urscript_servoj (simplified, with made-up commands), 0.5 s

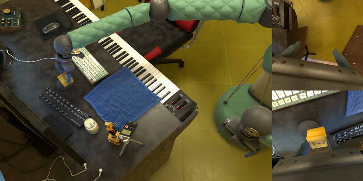R joints 87 51 -82 42 87 -73 -9, 1006 -761 82, 34 0 -94, 2 100 0, 55. L joints 96 32 -83 109 -82 98 -102, 694 20 197, 0 0 -100, 0 100 0, 110. Torso joints 502. Camera 1074 -8 993, -28 -42 -87, -76 64 -7
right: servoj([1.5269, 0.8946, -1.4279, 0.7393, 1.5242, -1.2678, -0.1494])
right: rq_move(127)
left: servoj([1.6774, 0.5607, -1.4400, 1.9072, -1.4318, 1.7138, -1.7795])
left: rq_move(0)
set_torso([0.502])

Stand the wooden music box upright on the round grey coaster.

right: servoj([1.4957, 0.8340, -1.4124, 0.5634, 1.5379, -1.2287, -0.2472])
right: rq_move(150)
left: servoj([1.6810, 0.5605, -1.4373, 1.9066, -1.4269, 1.7171, -1.7788])
set_torso([0.498])
